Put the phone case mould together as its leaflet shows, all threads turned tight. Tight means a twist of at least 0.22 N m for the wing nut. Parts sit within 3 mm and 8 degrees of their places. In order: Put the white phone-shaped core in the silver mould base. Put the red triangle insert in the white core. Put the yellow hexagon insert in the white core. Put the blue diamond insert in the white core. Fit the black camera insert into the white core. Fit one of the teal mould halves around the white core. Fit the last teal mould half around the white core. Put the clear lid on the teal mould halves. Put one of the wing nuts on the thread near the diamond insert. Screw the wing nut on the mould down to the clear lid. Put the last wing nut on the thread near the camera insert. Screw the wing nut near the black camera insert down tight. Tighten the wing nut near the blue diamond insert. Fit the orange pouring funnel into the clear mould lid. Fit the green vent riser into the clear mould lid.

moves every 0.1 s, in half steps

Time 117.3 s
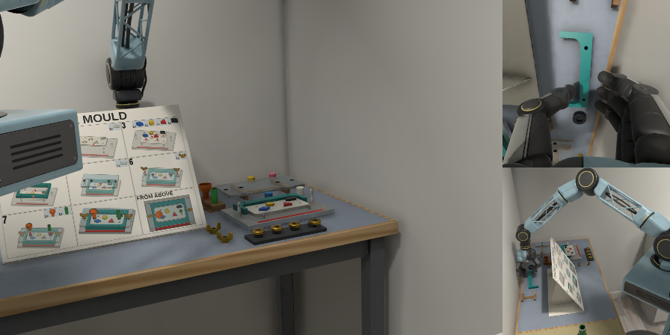C512 R418583621498600503454496589036t500469676i530528678m500528678r470528678e449444531

R495542496
R496544498
R499538498
R500524500
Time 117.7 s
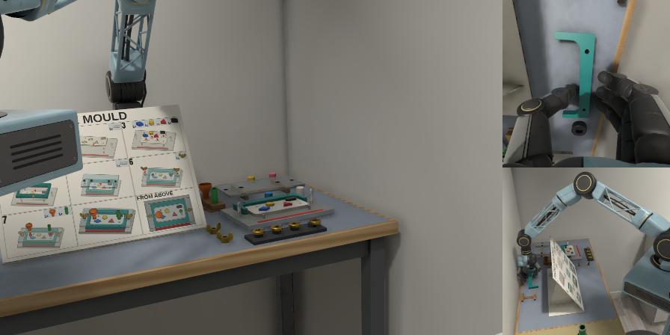C512 R417590621498600503454496589036t500469676i530528678m500528678r470529678e448448533

R500514500
R500508500r500499500
hold
Rr500499500
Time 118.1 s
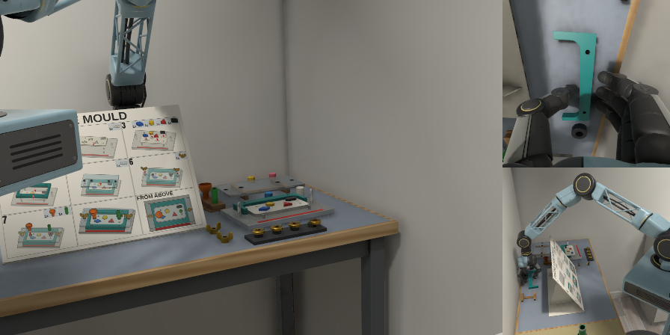C512 R417592620499600503454497589036t500469675i530528678m500528678r470529678e448449534

Rr500499500
R500506500
hold
Rt500501501
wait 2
Rt500503500i500497500m500496500r500497500
Rt500506500i500493500m500492500r500493500
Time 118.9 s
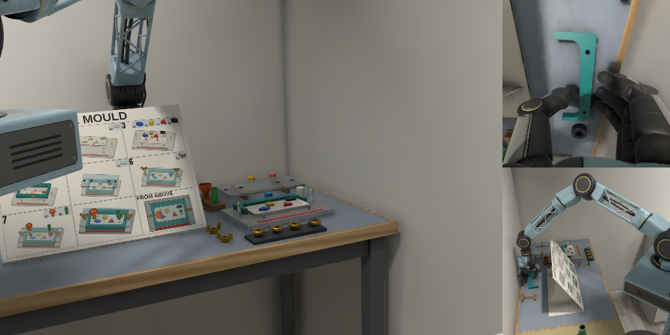C512 R417592620499600502454498589035t500469676i530528678m500528678r470528678e447450534

Rt500509500i500490500m500490500r500490500
Rt500512500i500490500m500494500r500490500
Ri500495500m500494500r500495500
Rt500506500i500496500r500496500
